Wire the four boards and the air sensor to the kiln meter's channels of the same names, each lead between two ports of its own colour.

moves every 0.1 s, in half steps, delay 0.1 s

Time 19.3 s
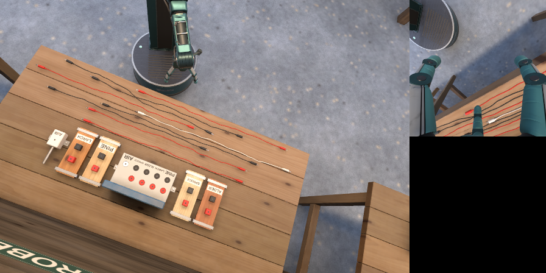C572 R514778412500600500506500400148t500416653i573542653m427542653e503695455

hold
R498512508
R494528522
R489552539
R485570557
R483570552489500499500
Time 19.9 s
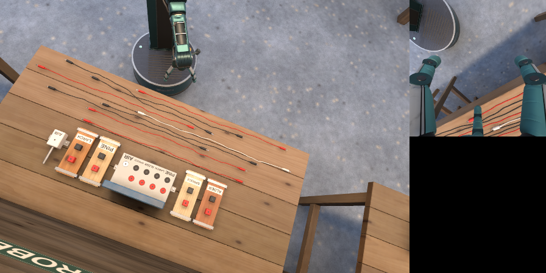C572 R513786418500600500506500400148t500416653i573542653m427542653e502701459

R481552533473500496500
R480534519464500492500
R480514511459500492500
R479480497452500494500
R478452490448502494500
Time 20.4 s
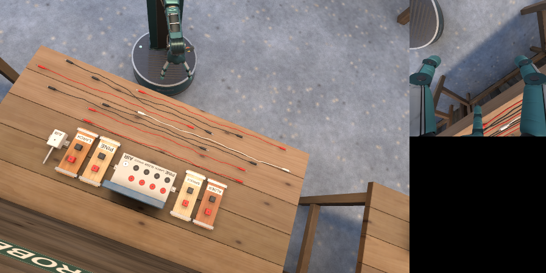C572 R507794424505595469505468405148t500416653i573542653m427542653e495726490

R476424489443502494500
R476400491441502495500
R475382497442502497500
R474372504444502498500
R475368511445500499500
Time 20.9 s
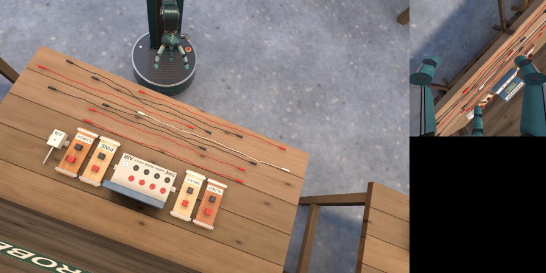C572 R501771422507571430502429429148t500416653i573542653m427542653e491732512

R476366518450502499500
R479380521458502501500
R482400520466502502500
R486426516475502502500
R493450510482502501500
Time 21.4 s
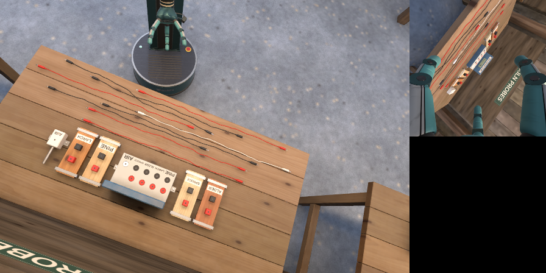C572 R496739427506540408502408460148t500416653i573542653m427542653e489733529

R497472505488500501500
hold
hold
hold
Rt500502499i496498500m504498500
Rt500514504i485491504m515491504
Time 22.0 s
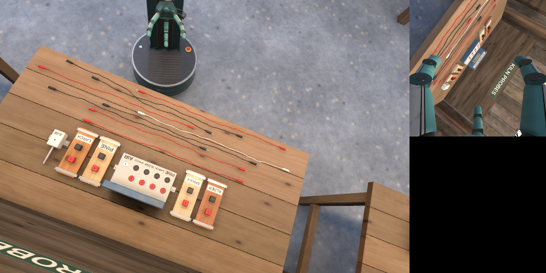C572 R495734428506534406502406467148t500416652i572541653m428541653e489732533

Rt500532507i478488505m522488505
Rt500532506i478488504m522488504
Rt500534502i478487502m522487502
Rt500538495i478488500m522488500
Rt500538489i479488498m521488498
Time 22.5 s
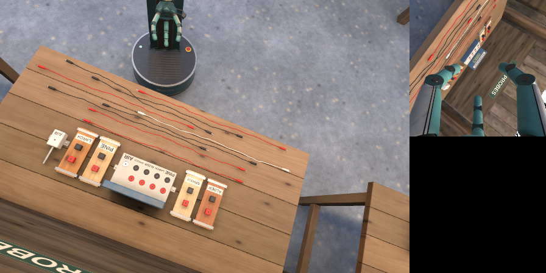C572 R495734428506534406502406467070t500464658i541523658m459523658e489732533

Rt500537483i480488496m520488496
Rt500533478i482489496m518489496
Rt500528475i486492496m514492496
Rt500523478i491495498m509495498
Rt500518481
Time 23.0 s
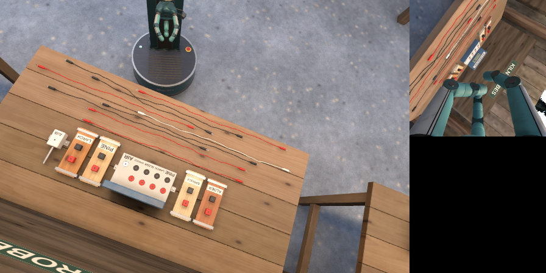C572 R495734428506534406502406467019t500517626i516509653m484509653e489732533

Rt500512481 B500500501
Rt500507486 B500500510
B500500525
Rt500500496 B500500543
B500500557
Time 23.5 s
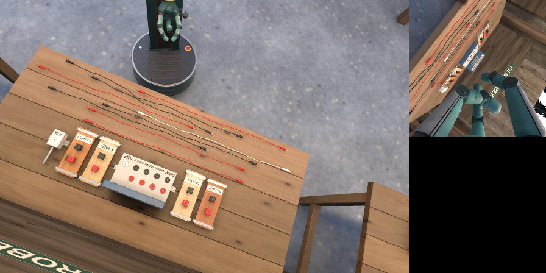C572 R502734429512534407504406467024t500530607i514508653m486508653e489732533

Rt500500499 B500500566
R502500501 B500500567
R502500501t500500501 B500500563
Rt500500501 B500500554
B500500540
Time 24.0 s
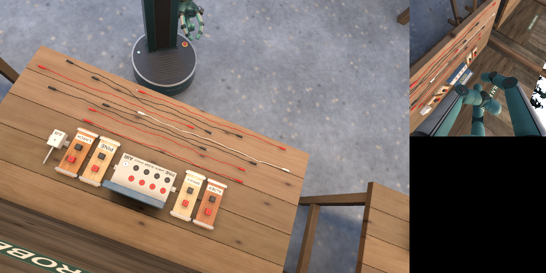C572 R529734435533534412512406469024t500529606i514508653m486508653e492732533

B500500522
R498500499 B502500506
R496500498 B508500499
B517500498
B526500499
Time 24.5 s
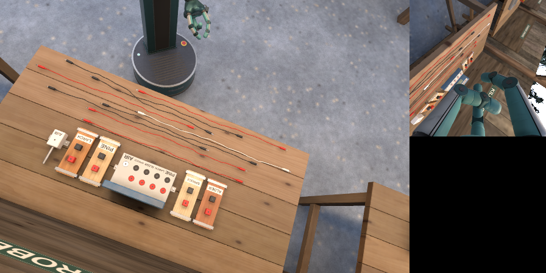C572 R534734435536533413513406470024t500529607i514508653m486508653e494732530

B534500499
B542500500
B549500500
B556500500
R501500498 B561500500
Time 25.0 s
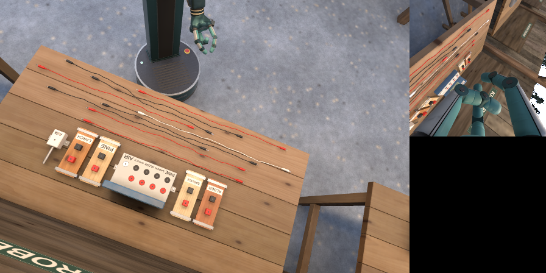C572 R543734413536533413513406469024t500530607i514508653m486508653e503732509

B565500501
B568500501
B571500500
B571500500
B571500500
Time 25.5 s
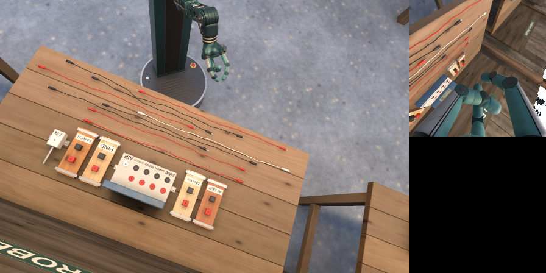C572 R557734379536534413513406469024t500529607i514508653m486508653e517732475

B570500500
B568500500
B565500500
B560500501
B554500501
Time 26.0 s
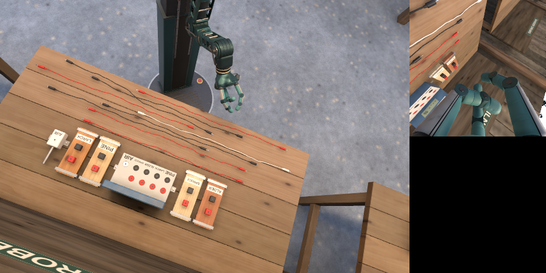C572 R571734346536534413513406469024t500529607i514508653m486508653e530732443

B548500500
B541500500
B533500500
B524500500
B515500500
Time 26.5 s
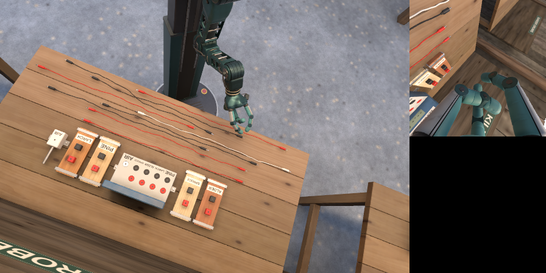C572 R579735327536534413513406469024t500530607i514508653m486508653e538732424

B507500499
B502500495
B500500485
B499500472
R499500497 B499500459
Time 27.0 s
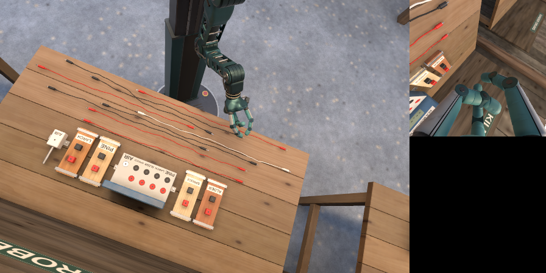C572 R575734324533533412512406469024t500530607i514508653m486508653e538732422

B500500448
B501500439
R498500499 B500500432
B500500427
B500500423
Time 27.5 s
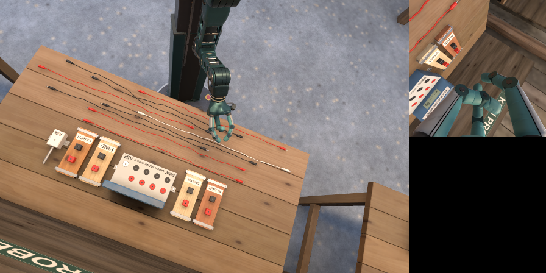C572 R549734317512534407505406467024t500529607i514508653m486508653e536732422

B500500421
B500500421
B500500423
B500500427
B500500433
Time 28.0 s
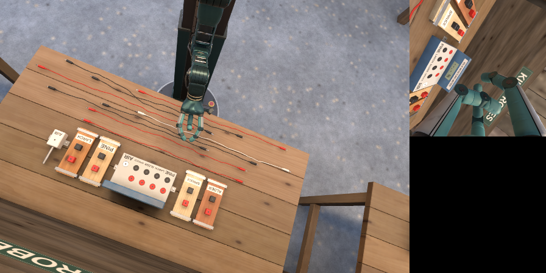C572 R516734318485534407495406467024t500529607i514508653m486508653e533732421

B500500441
B500500451
B500500461
B500500472
R503500499 B500500484
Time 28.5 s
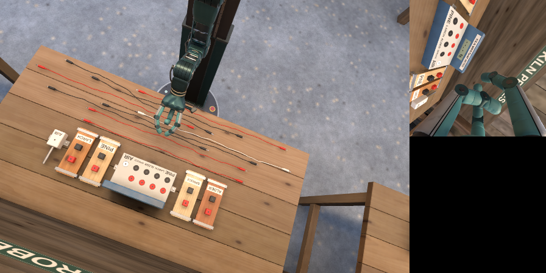C572 R496734323470534411489406468024t500530607i514508653m486508653e531732422

hold
hold
hold
hold
hold
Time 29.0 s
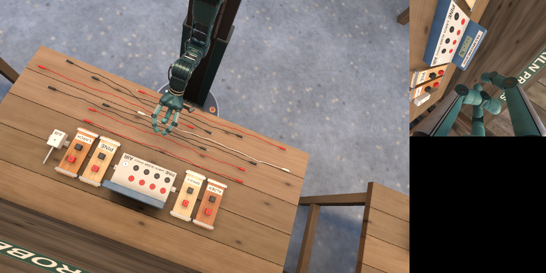C572 R496734323469534411489406468024t500530607i514508653m486508653e530732422

hold
R500508500e500508500
R500522500e500522500
R500538500e501536503
R500550500e502542505
R500552500e502542505
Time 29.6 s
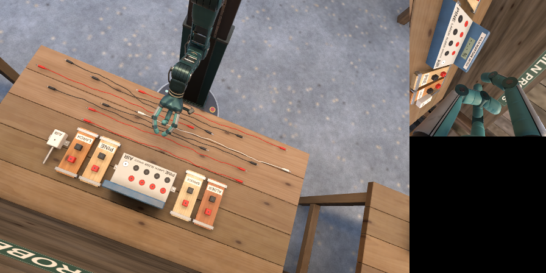C572 R496742323469534411489406468024t500529607i514508653m486508653e531739423

R500546500e501542503
R500542500e500542500
R500540500e501542498
R500538500e499542497
R500530500e499542493
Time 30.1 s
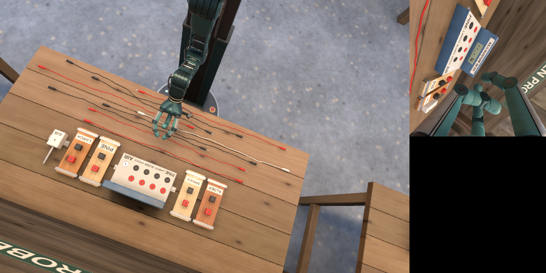C572 R496752323469534411489406468024t500530607i514508653m486508653e531748423

R500516500e497530492
hold
hold
hold
hold
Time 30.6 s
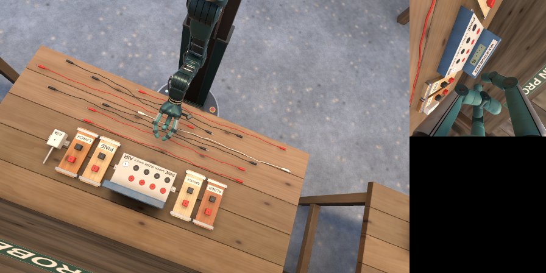C572 R496755323469534411489406468024t500530607i514508653m486508653e530754422

R498480495495498506500
R496456485490496513500
R488430473486494520500
R476420465485496528500
R436436471490506531500
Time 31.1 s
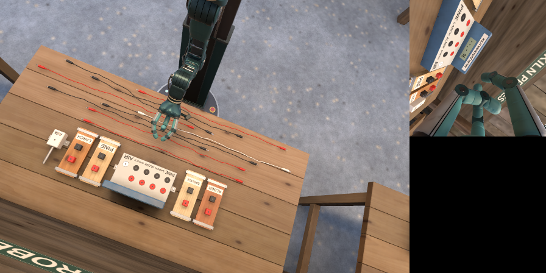C572 R493742318468521408504403477024t500529607i514508653m486508653e528754416

R395466485501516531500
R370494500513522530500
R365512511520524529500
R365522515525522527500
R366526518530520527500
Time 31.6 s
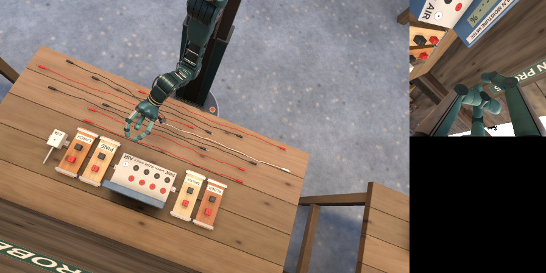C572 R464739318450519415523409466024t500529607i514508653m486508653e523754406

R368530519533520524500
R368530519536518523500
R366530518541514521500
R366530518544510518500
R367528516547508517500
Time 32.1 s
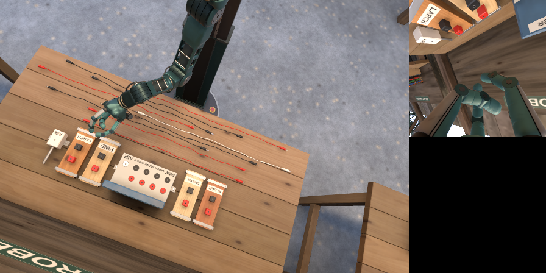C572 R425747323433533433535434433024t500530607i514508653m486508653e508749393

R367528516551506514500
R366528518555502510500
R368528519557498506500
R375528522557496500500
R386528527558494494500
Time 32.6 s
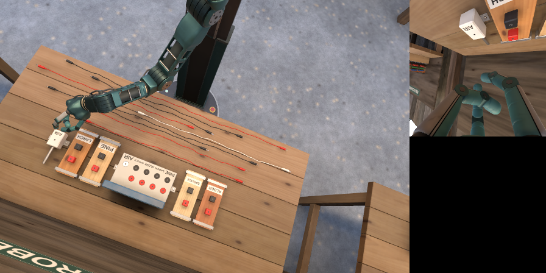C572 R390755329430555455539476411024t500530607i514508653m486508653e486735380

R404528537555492490500
R422530550552492487500
R438534564550490488500
R457540588548488496500
R477546613543484507500
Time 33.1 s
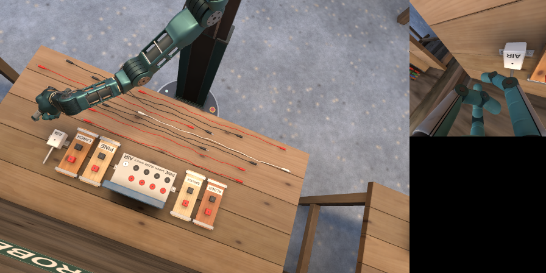C572 R370764345439577481547515413024t500529607i514508653m486508653e469719377

R503548627539482516500
R523542627537482519500
R537540627541484517500
R537540625543486511500
R536542624546486506500
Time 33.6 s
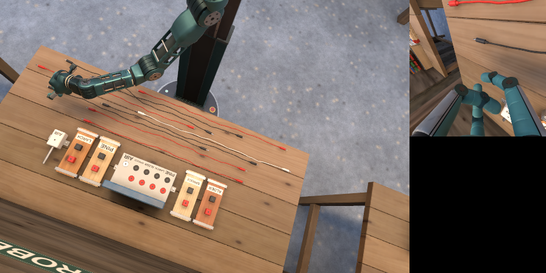C572 R374775376432573497555548431024t500530607i514508653m486508653e481737392

R534544623546488501500
R532544622546492497500
R529542619543494493500
R526538602537494491500
R522530582528496491500
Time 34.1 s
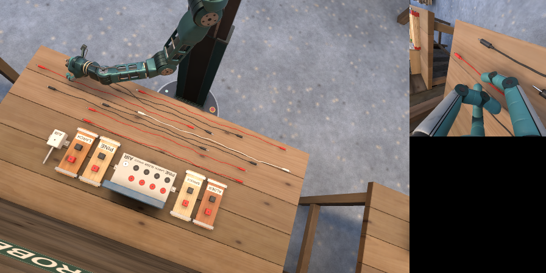C572 R383786409433572520562568461024t500530607i514508653m486508653e495747405

R515522558519498493500
R509514537511500494500
R503506517
hold
hold
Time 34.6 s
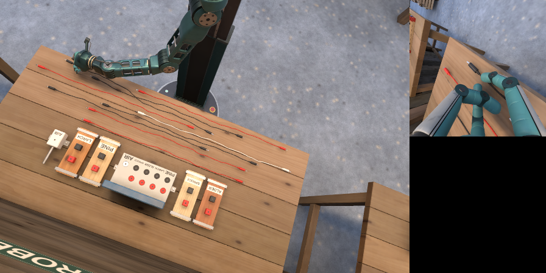C572 R386790420437572528566569470024t500529607i514508653m486508653e498749409

R483504508
R467508514502502501500
R465512515
R475518511500500500500
R489520506
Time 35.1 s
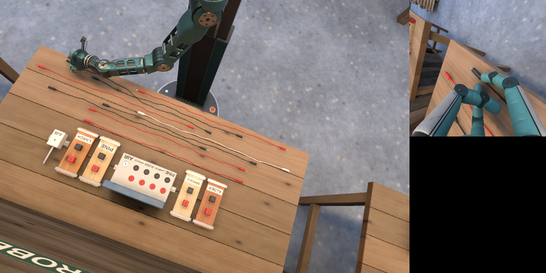C572 R380793423437572529566569470024t500529607i514508653m486508653e491746409

R497516501
R500510500
Ri501501501m499501501
Ri502501501m498501501
Ri503502502m497502502
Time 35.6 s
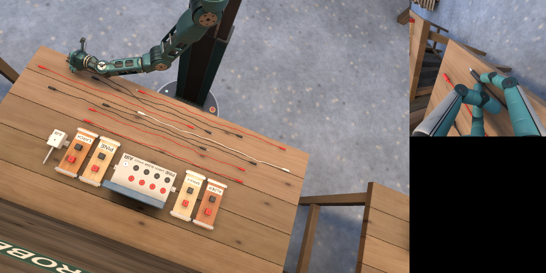C572 R379794423436571529565570470023t500529607i513507652m487507652e489745409

Ri493496499m507496499
Ri482490488m518490488
Rt500500499i483490489m517490489
Ri488494491m512494491
Ri489495493m511495493
